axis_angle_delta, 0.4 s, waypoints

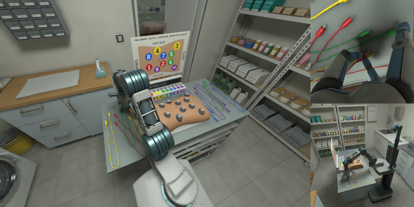R 645 110 920, 0 0 -100, 41 -91 0, 6, tips 0 -12 158, 115 0 146, 0 14 158, -115 0 146. Base. Camera 15 132 1570, 65 -27 -71, -38 -93 0

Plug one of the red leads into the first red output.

position: -5.2 8.8 0.2; rotation: -0.02 0.03 1.00 30.1; gripper: 0.0; thumb: 0.0 0.2 -0.1; index: -0.4 0.0 0.2; middle: 0.0 -0.5 -0.2; ring: 0.4 0.0 0.3
base: 0.0 0.0 0.0
